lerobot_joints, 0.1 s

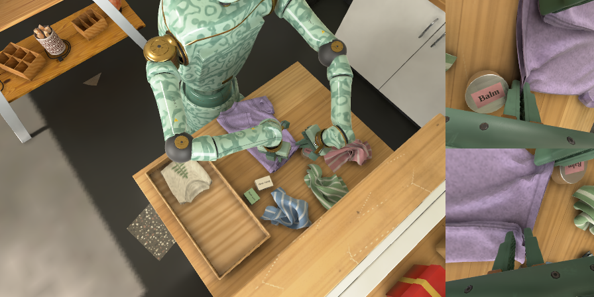R joints 103 29 -100 101 -130 78 -66, 573 -73 34, 26 16 -95, 82 48 31, 16. L joints 99 6 -99 47 -99 107 -83, 583 44 19, -39 -20 -90, -92 -1 40, 3. Torso joints 177. Base. Camera 699 -430 1011, -28 20 -94, 61 79 -1
{"right_j1.pos": 102.7, "right_j2.pos": 29.1, "right_j3.pos": -99.9, "right_j4.pos": 101.2, "right_j5.pos": -130.4, "right_j6.pos": 77.7, "right_j7.pos": -65.6, "right_grip.pos": 14, "left_j1.pos": 99.1, "left_j2.pos": 6.3, "left_j3.pos": -99.3, "left_j4.pos": 46.9, "left_j5.pos": -98.7, "left_j6.pos": 106.6, "left_j7.pos": -83.0, "left_grip.pos": 3, "t1.pos": 177.3, "forward.pos": 0.0, "left.pos": 0.0, "turn_left.pos": 0.0}

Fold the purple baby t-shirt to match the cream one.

{"right_j1.pos": 103.0, "right_j2.pos": 28.4, "right_j3.pos": -99.6, "right_j4.pos": 99.2, "right_j5.pos": -129.4, "right_j6.pos": 77.7, "right_j7.pos": -67.0, "right_grip.pos": 14, "left_j1.pos": 99.0, "left_j2.pos": 6.3, "left_j3.pos": -99.2, "left_j4.pos": 46.9, "left_j5.pos": -98.7, "left_j6.pos": 106.5, "left_j7.pos": -83.0, "left_grip.pos": 3, "t1.pos": 177.3, "forward.pos": 0.2, "left.pos": 0.1, "turn_left.pos": 0.0}
